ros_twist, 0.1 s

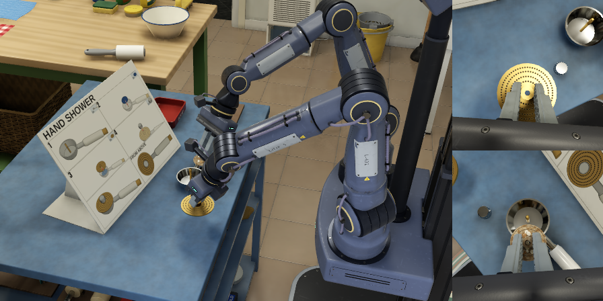R 508 53 88, 30 39 -87, 80 -60 1, 13. L 467 240 86, 41 -22 -89, -47 -88 0, 17. Base. Camera 131 1280 1030, 20 -78 -59, -97 -26 1

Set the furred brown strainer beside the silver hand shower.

right_twist: {linear: {x: -0.123, y: -0.154, z: -0.066}, angular: {x: 0.00, y: -0.01, z: -0.18}}
right_gripper: {position: 0.000}
left_twist: {linear: {x: 0.000, y: 0.000, z: 0.000}, angular: {x: 0.00, y: 0.00, z: 0.00}}
left_gripper: {position: 0.000}
cmd_vel: {linear: {x: 0.000, y: 0.000}, angular: {z: 0.00}}
